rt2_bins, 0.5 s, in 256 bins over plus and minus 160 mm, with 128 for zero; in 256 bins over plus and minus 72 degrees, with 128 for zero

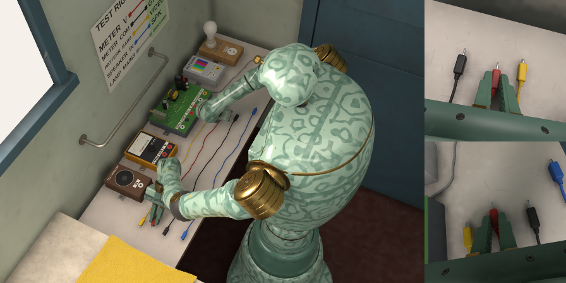R 423 -327 16, -1 -65 -76, -100 2 0, 12. L 429 228 16, 1 65 -76, 100 0 0, 12. Base. Camera -170 820 1684, 28 -49 -82, -89 -46 -3

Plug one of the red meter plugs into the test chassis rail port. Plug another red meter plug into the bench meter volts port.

0 131 129 177 131 97 115 255 133 108 196 125 99 137 255 128 128 128
